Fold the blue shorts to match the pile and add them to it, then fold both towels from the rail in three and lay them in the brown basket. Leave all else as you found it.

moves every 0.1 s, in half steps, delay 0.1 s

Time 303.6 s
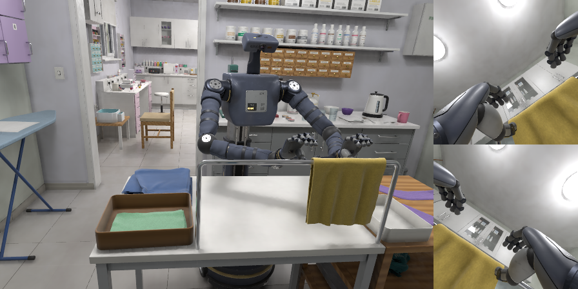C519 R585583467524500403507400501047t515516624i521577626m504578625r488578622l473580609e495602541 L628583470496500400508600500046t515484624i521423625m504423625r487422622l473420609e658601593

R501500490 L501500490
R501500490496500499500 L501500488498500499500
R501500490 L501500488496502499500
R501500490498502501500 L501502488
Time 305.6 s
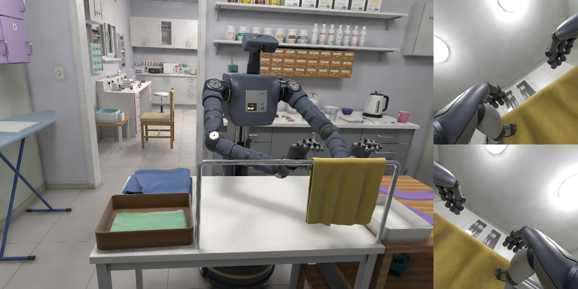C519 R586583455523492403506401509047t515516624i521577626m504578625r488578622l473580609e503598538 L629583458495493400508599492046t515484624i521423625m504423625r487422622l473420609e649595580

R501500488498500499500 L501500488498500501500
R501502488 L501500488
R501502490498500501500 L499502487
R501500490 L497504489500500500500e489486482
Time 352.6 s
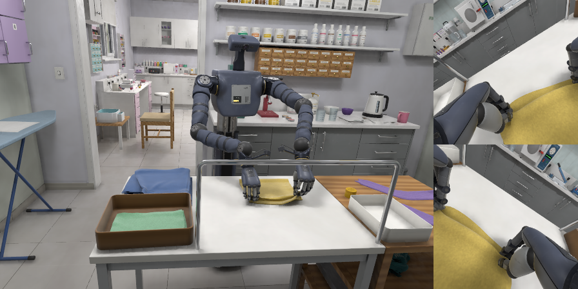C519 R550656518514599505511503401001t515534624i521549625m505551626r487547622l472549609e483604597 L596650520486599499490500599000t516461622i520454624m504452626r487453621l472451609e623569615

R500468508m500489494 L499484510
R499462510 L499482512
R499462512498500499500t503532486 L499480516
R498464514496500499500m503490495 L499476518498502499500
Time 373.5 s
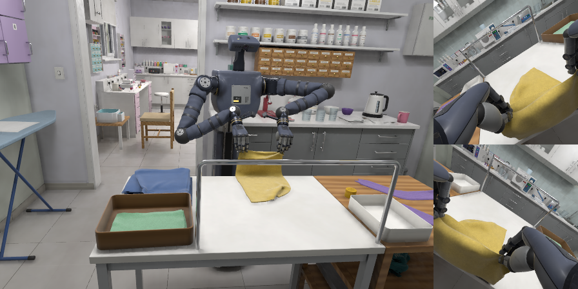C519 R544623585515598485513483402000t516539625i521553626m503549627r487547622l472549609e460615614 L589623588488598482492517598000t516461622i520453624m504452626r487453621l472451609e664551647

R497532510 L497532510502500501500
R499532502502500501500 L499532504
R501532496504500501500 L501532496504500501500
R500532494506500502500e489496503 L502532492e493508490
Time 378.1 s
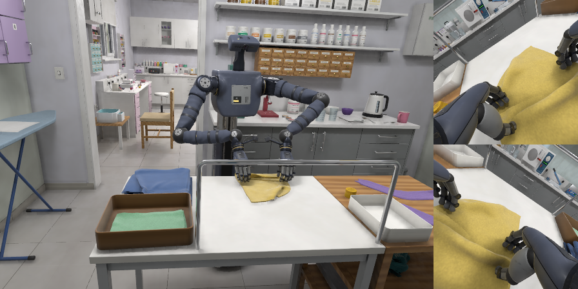C519 R545654568514599501513500401043t515518624i521575626m504576626r487575621l473578609e457615615 L591654572486599499492500600042t515482625i521425625m504425625r487424622l472422609e653562633

R502498494 L500500494e495496494
R502500494 L502500494e495494494
R502502494 L502500494
hold
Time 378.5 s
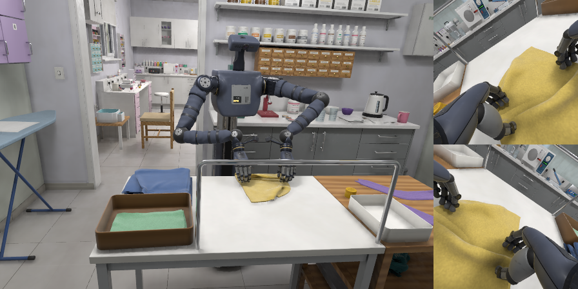C519 R545654567514599501513500401042t515518625i521575625m504576626r487576621l473578609e458614615 L591654570486599499492500600042t515482625i521425625m504425625r487424622l472422609e652561633

hold
hold
R499492498502502501500 L499492498499500502500
R498482493 L498484493
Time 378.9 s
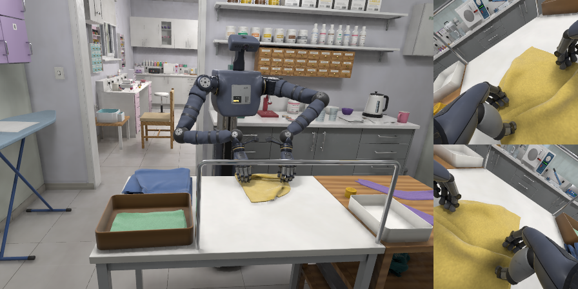C519 R545654566514599502513500401042t515518625i521575625m504576626r487576621l473578609e458614615 L591654570486599499492500600042t515482625i521425625m504425625r487424622l472422609e652561632

R499474487 L501476488
R501470482 L503470482
R502466478 L503464476
R501464473502500501500 L501462473502500501500e491462487
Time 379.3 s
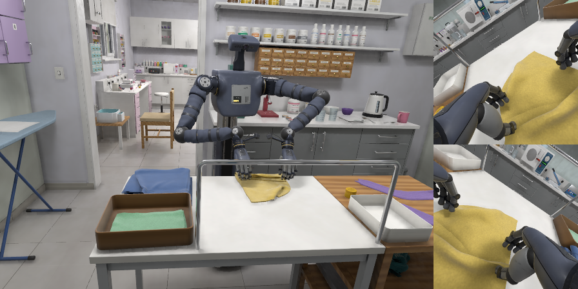C519 R546648563514599502512500401042t515518625i521575625m504576626r487576621l473578609e459613612 L591648567486599499492500600042t515482625i521425625m504425625r487424622l472422609e652558632

R502464471504500501500 L503464470504500501500
R503466470504500501500 L503466468504500499500
R503474468 L503474470504500499500
R504484466502500501500e508482479 L502484471
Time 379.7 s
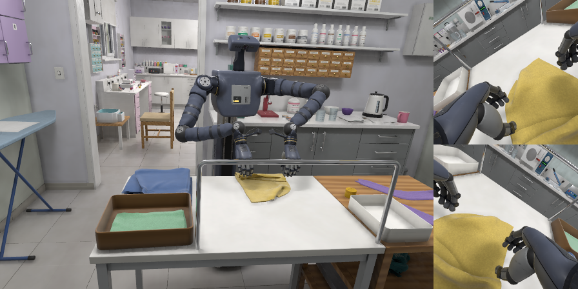C519 R546641557513599504512503401042t515518625i521575625m504576626r487576621l473578609e461610607 L592641560485599502492497600042t515482625i521425625m504425625r487424622l472422609e650550629

R502494465500500500500 L504494472504500499500
R500498465498500499500 L503500474505502497500e482496484
R498500464496500499500 L501500475505504497500e485504487
R498500462496500499500 L501500475505504497500e488506490
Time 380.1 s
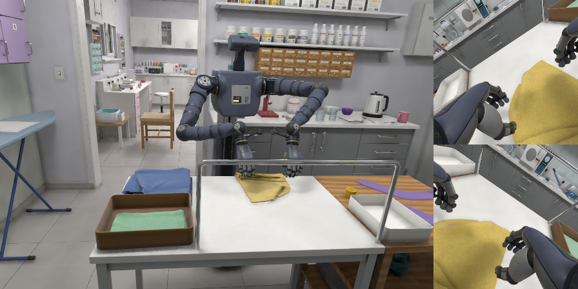C519 R546639549513599504512503401042t515518625i521575625m504576626r487576621l473578609e463607603 L593640554487599505493494600042t515482625i521425625m504425625r487424622l472422609e646548626

R497502462496500499500 L503500476505502497500
R493502458496500499500 L502504478505502497500
R491502458496500499500 L500504479505502497500
R490500455496500499500 L500504479505502497500
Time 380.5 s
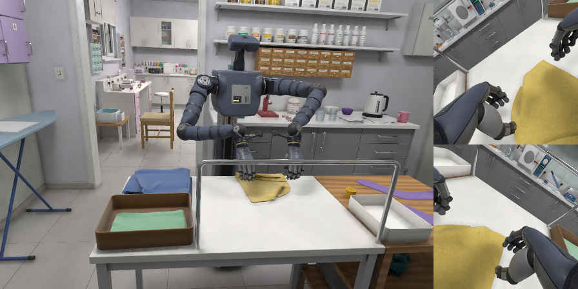C519 R545640540514599502513500401042t515518625i521575625m504576626r487576621l473578609e464606602 L593640549488599509495490599042t515482625i521425625m504425625r487424622l472422609e642548623

R489502457496500501500 L502506480503502497500
R491502460 L503506482503502497500
R494500469 L501504488502502499500
R496500478498500499500 L500504494502502499500
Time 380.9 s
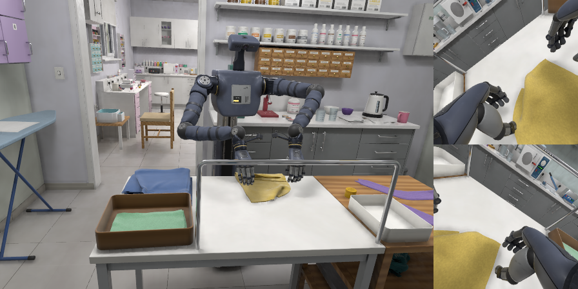C519 R543640531514599500513498401042t515518625i521575625m504576626r487576621l473578609e465604599 L593641545491599513497487599042t515482625i521425625m504425625r487424622l472422609e638550620

R497502489 L499502498
hold
hold
hold
hold
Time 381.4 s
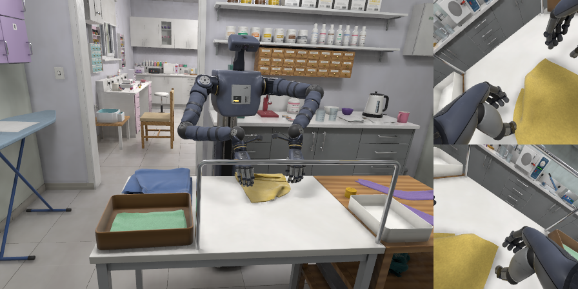C519 R543640529514599499513497401042t515518625i521575625m504576626r487576621l473578609e466603599 L593642545491599514497486599042t515482625i521425625m504425625r487424622l472422609e637550619

R502498509498500499500t500496500i500504500m500503500r500504500l500504500 L499496504498500501500t500504500i500496500m500496500r500496500l500496500
R502494515496500499500t500491500i500509500m500508500r500509500l500509500 L500494508496500501500t500509500i500491500m500491500r500491500l500491500
R502492523496500499500l500508500 L500492515494500500500e519502512
R504492530494500500500 L498490520492500500500e527506516
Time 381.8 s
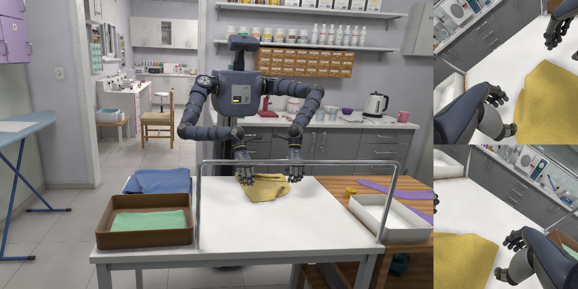C519 R543640531514599497513495401053t515513625i521581626m504581626r487582621l472585609e465604600 L593641546491599511498488599053t515487625i521419625m504419625r487418622l472416609e638550620

R505492539492500500500 L497490524487500501500
R506490545492498500500e481508515 L496488528485500500500
R504490551492498500500e481508515 L494488534485500500500
R503492553490498499500e484512520 L494490536485500502500
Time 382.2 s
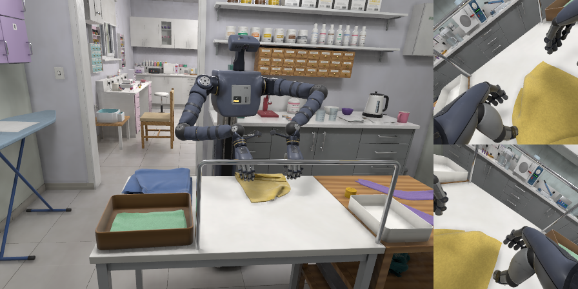C519 R544637539515599491513489401059t515510625i521584625m504584626r487585621l472587609e462606603 L592638551491600502497498600060t515491625i521416625m504416625r487415622l472414609e645550625

R505494554490498499500e485514523 L495492538485500502500
R505494554490500499500e488514521 L497494539483502501500
R503496553490500499500 L497496541483502501500
R501498552492498500500 L497496541485500502500
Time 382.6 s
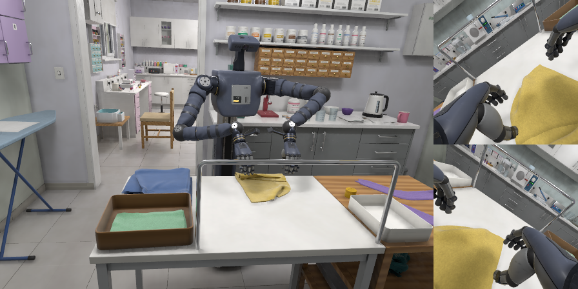C519 R545636551515597483514481403059t515510625i521584625m504584626r487585621l472587609e458609607 L591637559490599489498511599060t515491625i521416625m504416625r487415622l472414609e652554631

R502498551492498500500 L495496540485500502500
R500500552490498499500 L494500542484500499500
R500502552490498499500 L494500542484500499500
R498502551490498499500 L495500544485500502500e518526532
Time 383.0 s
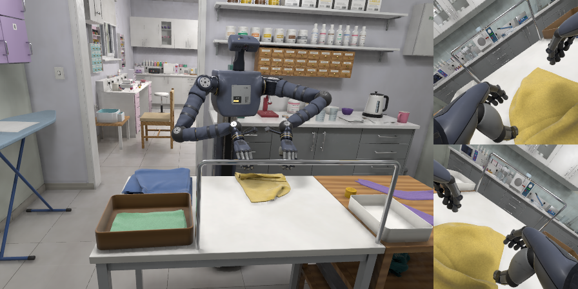C519 R545636562516596476515474405059t515510625i521584625m504584626r487585621l472587609e456612613 L590636567490597477498523597060t515491625i521416625m504416625r487415622l472414609e658561639

R497502553490500499500 L495502546483500501500e516522530
R497502553488500499500 L495504546484502499500e514528531
R497506555484500499500 L496506551484502497500e513534535
R493508558484500499500 L495508555484500497500e511536534
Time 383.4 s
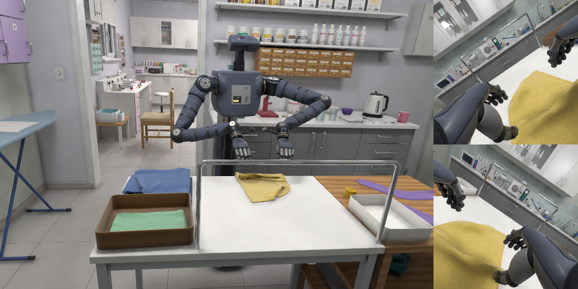C519 R545636573517593467515465408059t515510625i521584625m504584626r487585621l472587609e453616619 L589636577489593465498535594060t515491625i521416625m504416625r487415622l472414609e662566646

R493512560484500497500 L493512558484500499500e509536534
R493516558484500499500e488512536 L493516560484500499500e506536535
R495518555484500499500 L493518558484500499500e501538532
R496520551484500499500 L495522555484500497500
